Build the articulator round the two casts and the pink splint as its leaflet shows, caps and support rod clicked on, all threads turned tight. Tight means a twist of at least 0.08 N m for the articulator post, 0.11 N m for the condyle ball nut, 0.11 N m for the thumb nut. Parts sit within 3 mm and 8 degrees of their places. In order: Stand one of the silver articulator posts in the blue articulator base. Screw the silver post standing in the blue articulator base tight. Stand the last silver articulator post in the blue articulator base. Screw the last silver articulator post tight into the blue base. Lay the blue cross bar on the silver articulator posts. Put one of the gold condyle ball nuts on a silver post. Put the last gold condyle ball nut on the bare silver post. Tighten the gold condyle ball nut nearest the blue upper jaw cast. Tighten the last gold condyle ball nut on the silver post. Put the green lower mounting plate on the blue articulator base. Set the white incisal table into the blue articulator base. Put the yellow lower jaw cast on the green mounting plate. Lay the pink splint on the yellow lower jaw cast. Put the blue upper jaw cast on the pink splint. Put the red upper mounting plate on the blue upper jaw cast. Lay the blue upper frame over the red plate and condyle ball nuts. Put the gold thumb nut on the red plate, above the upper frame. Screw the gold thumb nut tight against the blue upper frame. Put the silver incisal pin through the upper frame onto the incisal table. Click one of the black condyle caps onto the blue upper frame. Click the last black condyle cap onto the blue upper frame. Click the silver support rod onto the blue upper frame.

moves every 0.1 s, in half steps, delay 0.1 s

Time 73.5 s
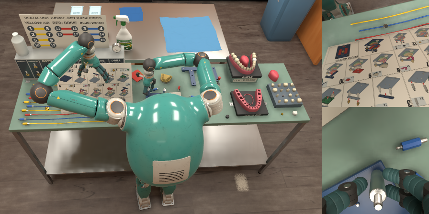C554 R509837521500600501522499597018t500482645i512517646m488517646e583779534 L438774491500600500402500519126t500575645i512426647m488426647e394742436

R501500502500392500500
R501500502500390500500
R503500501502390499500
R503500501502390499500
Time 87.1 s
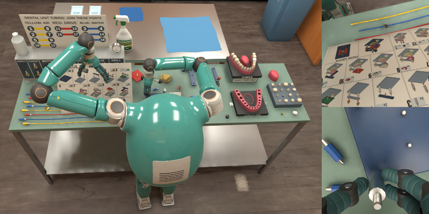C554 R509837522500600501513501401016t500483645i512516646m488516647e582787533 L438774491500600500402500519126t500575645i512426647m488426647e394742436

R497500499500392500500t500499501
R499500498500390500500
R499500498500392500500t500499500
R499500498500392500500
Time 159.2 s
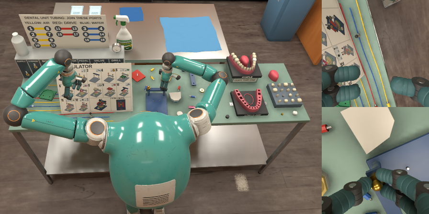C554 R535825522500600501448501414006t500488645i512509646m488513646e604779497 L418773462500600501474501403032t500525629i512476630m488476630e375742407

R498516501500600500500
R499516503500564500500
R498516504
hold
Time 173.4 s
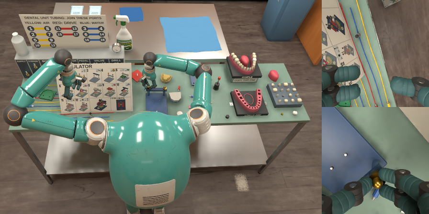C554 R510825521500600501443499582006t500488645i512512646m488511646e582775505 L418773463500600501474501403032t500525629i512476630m488476630e375742407

R497506499500610500500t500508497m500494498
R497506499498610501500i500494498
R497506499498612501500t500507497i500495498m500495498
R497506499500612500500i500496499
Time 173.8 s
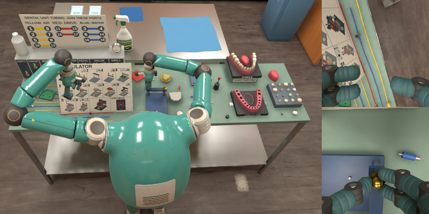C554 R509825521500600500511500599006t500489645i512512646m488511646e582776505 L418773463500600501474501403032t500525629i512476630m488476630e375742407

R497506499500610500500t500506498m500496499
R498506501500610500500
R498506501498610501500
R498506501498612501500t500505498
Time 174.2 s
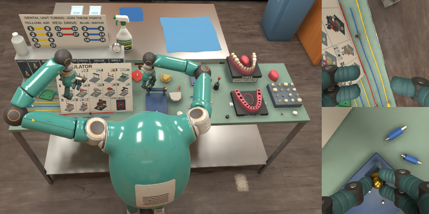C554 R509825521500600501580499560006t500489645i512512646m488512646e581777505 L418773463500600501474501403032t500525629i512476630m488476630e375742407

R499508503500610500500i500496499m500496499
R499508503500610500500t500504498i500497499m500497499
R501506502500610500500
R501506502498610501500t500503499
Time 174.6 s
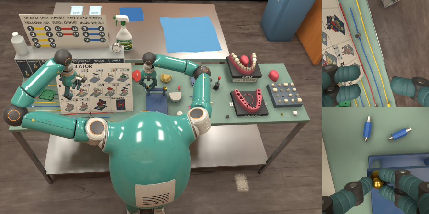C554 R509825521500600501596500473006t500488645i512512646m488511646e581777505 L418773463500600501474501403032t500525629i512476630m488476630e375742407

R501506502498612501500t500505498
R501506502500612500500t500506498i500496499m500496499
R503506501500612500500
R503506501500610500500
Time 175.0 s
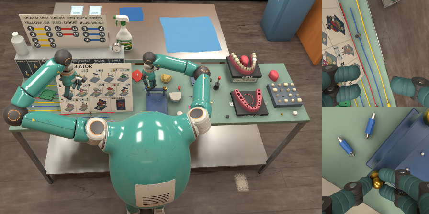C554 R509825522500600501554500416006t500488645i512512646m488511646e581778505 L418773463500600501474501403032t500525629i512476630m488476630e375742407

R503506501500610500500
R503508501500610500500t500505498
R502508499500610500500i500497499
R502506499500612500500m500497499
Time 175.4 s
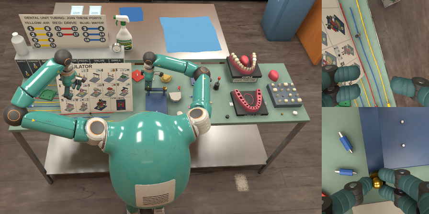C554 R510825522500600500466500406006t500488645i512512646m488511646e581780505 L418773463500600501474501403032t500525629i512476630m488476630e375742407

R502506499500612500500t500504498e504498500
R502508499500610500500e505486501
R502506499500610500500e504490500
R503506498500604500500t500507498i500497499m500497499
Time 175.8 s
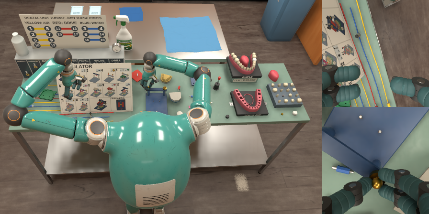C554 R510825521500600501408500461006t500488645i512511646m488511646e582778505 L418773463500600501474501403032t500525629i512476630m488476630e375742407

R502506499500566500500t500509497i500495498m500495498
hold
Rt500508497
R500506500499500498500t500507497
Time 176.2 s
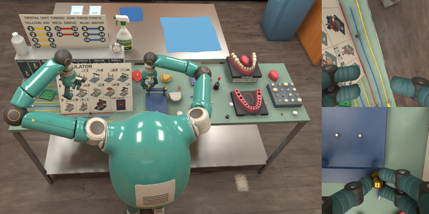C554 R510825521500600501401500489006t500489645i512512646m488511646e582778505 L418773463500600501474501403032t500525629i512476630m488476630e375742407

Rt500506498i500495499
Rt500505498i500497499m500497499
R502504499500498500500t500502500i500499500m500499500
R500502500500496500500t500499500i500501500m500501500
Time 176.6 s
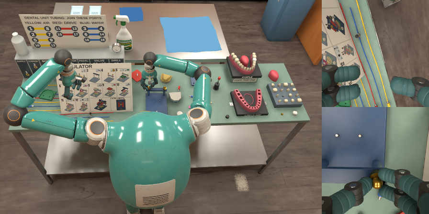C554 R510825521500600501401500490006t500488645i512512646m488512646e582778505 L418773463500600501474501403032t500525629i512476630m488476630e375742407

R500502500499490498500t500498500i500502500m500502500
R500502500499478498500t500496500i500504500m500504500
R500502500500446500500t500496500i500505500m500505500
R498502501500414500500t500494500i500505500m500506500
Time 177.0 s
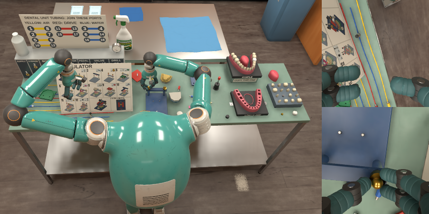C554 R510825521500600500405500470013t500485645i512515646m488514646e582778505 L418773463500600501474501403032t500525629i512476630m488476630e375742407

R499502503500398500500t500496500i500503500
R498500501500396500500
R498500501500394500500
R498500501500396500500
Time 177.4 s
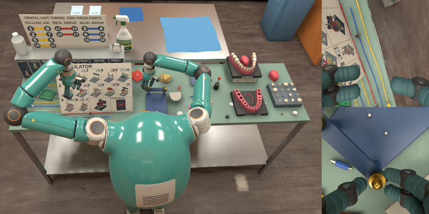C554 R510825522500600500452500412020t500481645i512518646m488518646e581777505 L418773463500600501474501403032t500525629i512476630m488476630e375742407

R498500501500396500500
R498500501500394500500
R498500501500394500500
R497500499500396500500
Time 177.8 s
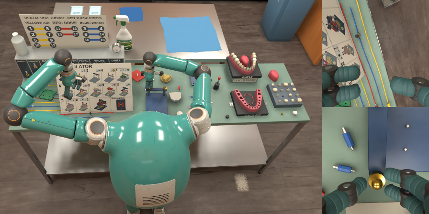C554 R509825522500600500528500404020t500481645i512518646m488519646e581776505 L418773463500600501474501403032t500525629i512476630m488476630e375742407

R497500499500394500500
R499502498500394500500
R499502498500394500500
R499500498500396500500
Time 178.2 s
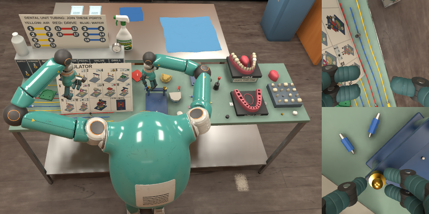C554 R509825521500600500587500451020t500481645i512518646m488519646e581776505 L418773463500600501474501403032t500525629i512476630m488476630e375742407

R499500498500394500500
R501500497500394500500
R501500497500394500500
R501500497500394500500
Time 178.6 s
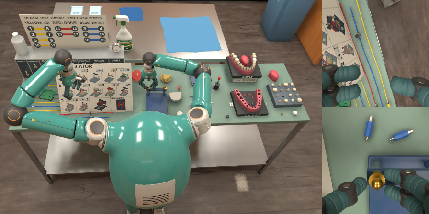C554 R509825521500600500596500527020t500481645i512518646m488519646e581775505 L418773463500600501474501403032t500525629i512476630m488476630e375742407

R501500497500394500500
R502500499500402500500
R500500500500440500500
R500500500500478500500
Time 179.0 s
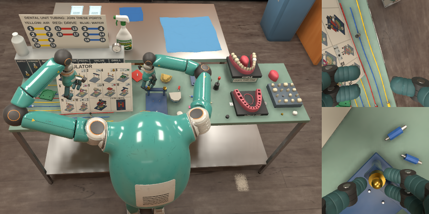C554 R509825521500600500560500580020t500481645i512518646m488519646e581775505 L418773463500600501474501403032t500525629i512476630m488476630e375742407

hold
hold
Rt500504500i500497500m500497500
R500500500500502500500
Rt500504500i500496500m500496500
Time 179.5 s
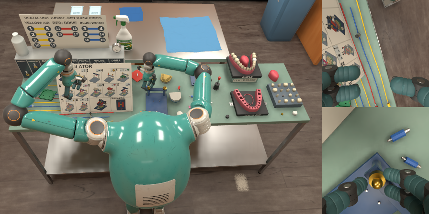C554 R509825521500600500559500581015t500484645i512516646m488516646e581775505 L418773463500600501474501403032t500525629i512476630m488476630e375742407

R500500500500504500500t500505500i500496500m500496500
R500500500500510500500
R500500500500518500500t500502500i500496500m500496500
R500504500500534500500t500499500i500496501m500496501
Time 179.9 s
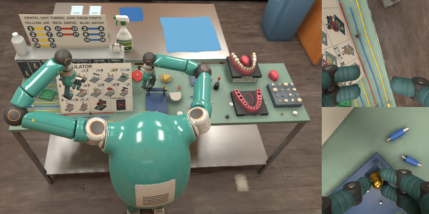C554 R509825521500600501565500576009t500487646i512513646m488513646e581775505 L418773463500600501474501403032t500525629i512476630m488476630e375742407

R500508500500552500500
R500510500500576500500i500495500m500496500
R499514498498594501500i500495500m500494500
R497516499498604501500i500495500
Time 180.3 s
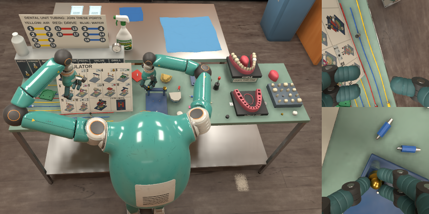C554 R509825521500600501597500524008t500485646i512509647m488510647e581775505 L418773463500600501474501403032t500525629i512476630m488476630e375742407

R497518499498606501500i500495500m500494500
R497520499498606501500t500506498i500496499m500495498
R496520500498606501500t500507497i500496498
R497520502498606501500i500496498m500495497
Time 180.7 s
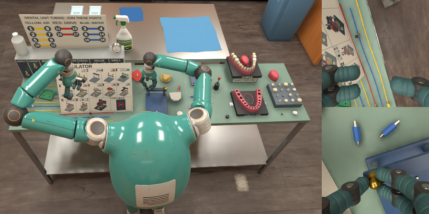C554 R510825521500600501590500457007t500485646i512509646m488509647e581776505 L418773463500600501474501403032t500525629i512476630m488476630e375742407

R497518502498606501500t500507498
R499518503500606500500m500494498
R499518503500606500500
R499518503500606500500
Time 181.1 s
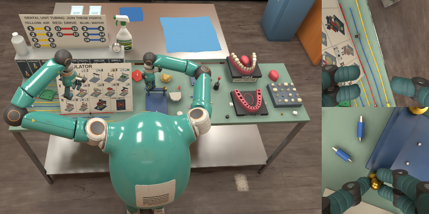C554 R510825521500600501535501406007t500486645i512509646m488510646e581777505 L418773462500600501474501403032t500525629i512476630m488476630e375742407

R499518503498606501500
R502518503498606501500
R502518503500606500500
R501518502500608500500
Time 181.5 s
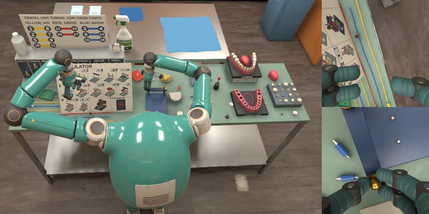C554 R510825521500600500451500413006t500486645i512507645m488512647e581778505 L418773462500600501474501403032t500525629i512476630m488476630e375742407

R501516502500602500500
R500516504500566500500
hold
R499516505499506498500
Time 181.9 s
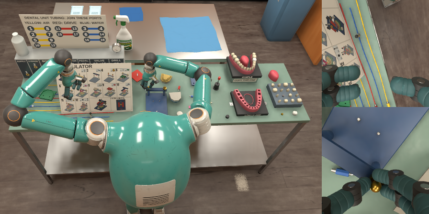C554 R510826521499600500422500438005t500487645i512504645m488513647e582779504 L418773462500600501474501403032t500525629i512476630m488476630e375742407

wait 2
Lm500500501
Lt500506506i500495506m500494506
Lt500519514i500479515m500479515
Lt500538517i500462517m500461516
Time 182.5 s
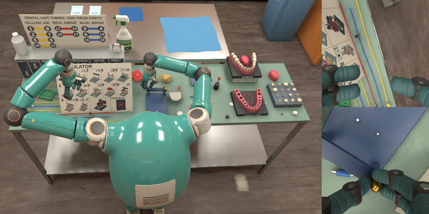C554 R510826521500600500421500438005t500487645i512504645m488513647e581779505 L418773462500600501474501403037t500528633i512473634m488473634e375742407

Lt500539511i500457510m500457510
Lt500531503
Lt500517498
Li500496499m500496499
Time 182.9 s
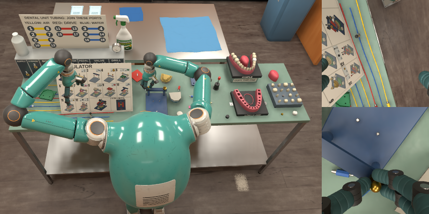C554 R510826521500600500421500438005t500487645i512504645m488513647e581779505 L418773462500600501474501403125t500570647i512428647m488428647e375742407

hold
Rt500504499m500493499 L498502504500496500500t500496500i500504500m500504500
R500510507t500501500m500498500 L485510506500472500500t500488500i500512500m500512500
R500504507500502500500t500499500i500501500m500501500 L473518509500446500500t500488500
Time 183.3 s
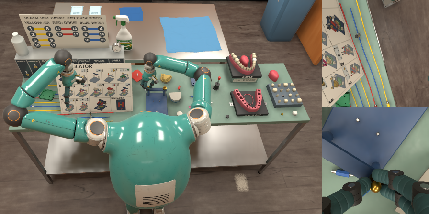C554 R510826521500600500421500438005t500487645i512504645m488513647e581779505 L418773463500600501478501403126t500572646i512429647m488429647e375742406

R499502505t500498500i500502500m500502500 L468522512499432498500t500490499i500510499m500510499
R499498505t500496500i500504500m500502499 L467524510500430500500t500493499i500510499m500510499
R499478505t500495500i500505500m500503500 L467524510500430500500t500494500i500511500m500510500
R504454502500498500500t500491500i500516501m500508499e503466501 L468522509500432500500t500495500i500510500m500510500
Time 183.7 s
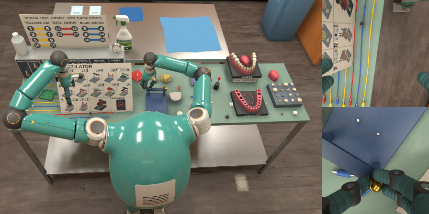C554 R510825521500600500421500439010t500484645i512507645m488516647e582778505 L411778465500600501527501404099t500559645i512444647m488443647e375744402

R532438487500494500500t500494500i500515501m500506499e532440496 L467522507500432500500t500494500i500505500m500505500
R563434473500490500500i500511501e562440488 L468524509500432500500t500493500i500503500m500504500
R581436465500486500500m500501500e581442477 L470522508498432501500t500499501i500503500m500503500
R588440461498484501500e589442466 L470522508498430501500t500501500i500501500m500501500
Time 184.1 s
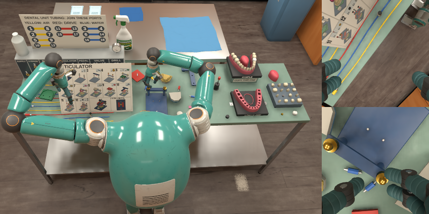C554 R519812517500600501424500435027t500477645i512521646m488522646e593766502 L404782466500600500571500429085t500552645i512450647m488450647e375745400

R592444459497484499500 L468522509500432500500t500499500
R592444459497484499500 L467524507500432500500t500493500i500505500m500505500
R592444459499484498500 L467524507500432500500t500497500i500499500m500499500
R593444461499484498500 L468522509501432502500i500499500m500499500
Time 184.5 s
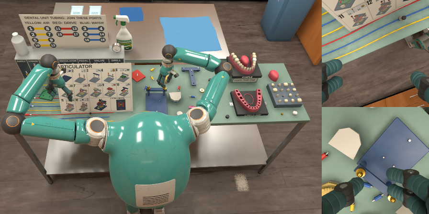C554 R541797507500600501434500425027t500477645i512521646m488522646e611757492 L396788468500600500598500479078t500549646i512454647m488453647e375745398

R595444460497482499500 L468522509501430502500
R595444460497482499500 L468522509500430500500
R592442459499484498500 L467522507500432500500
R590442460499484498500 L467522507500432500500
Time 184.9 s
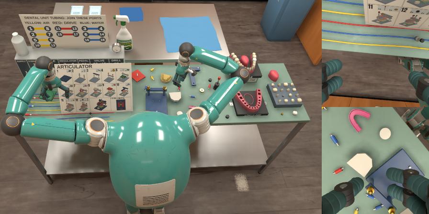C554 R561785498500600501443501418027t500477645i512521646m488522646e627751475 L389792470500600500595500531082t500550646i512452647m488451647e375746397

R588446461497484499500 L468522509498432501500
R585450463498486501500 L468522509498432501500
R566460471500488500500 L470522508500432500500
R546470480499492498500 L467522507501432502500
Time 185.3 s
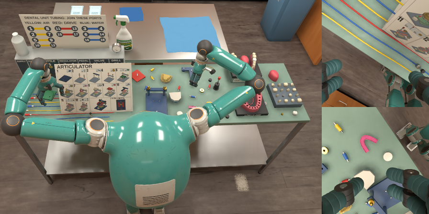C554 R578774490499600501452500412027t500477645i512521646m488522646e638746457 L383797472501600500568500573082t500550646i512452647m488451647e375746398

R525484491 L467524510501432502500
L468524509500430500500
L468522509500430500500
L468522509498432501500
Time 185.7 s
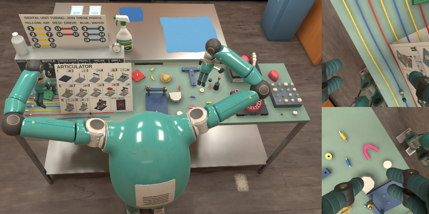C554 R581772489500600500454500411027t500477645i512521646m488522646e638745454 L375802474500600500523500597082t500550646i512452647m488451647e374746399

L468522509500432500500
L467522507500432500500
L467522507501432502500
L468522509501432502500
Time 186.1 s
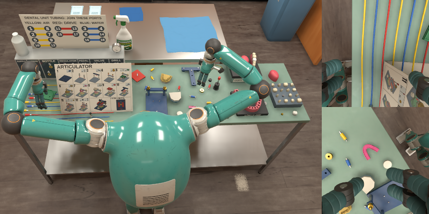C554 R581772489500600500454500411027t500477645i512521646m488522646e638745454 L368807476500600500472500596082t500550646i512452647m488451647e374747400

L470522508500432500500
L468522509500430500500
L468522509498432501500
L472520507498438501500
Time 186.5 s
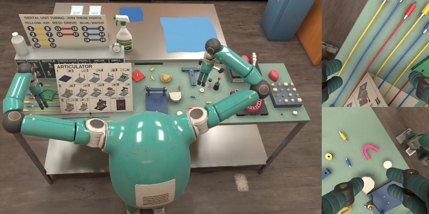C554 R581772489500600500454500411027t500477645i512521646m488522646e638745454 L362811477500600500433500574082t500550646i512452647m488451647e373749403

L481512504500462500500
hold
L500500500501498502500
hold
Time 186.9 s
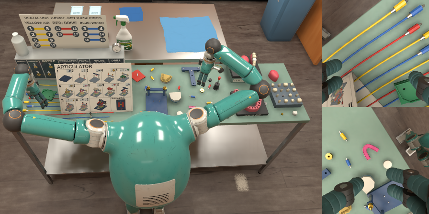C554 R581772489500600500454500411027t500477645i512521646m488522646e638745454 L359813478500600500418500557082t500550646i512452647m488451647e373749404

L500500500500500500500
hold
B501500500
B510500500
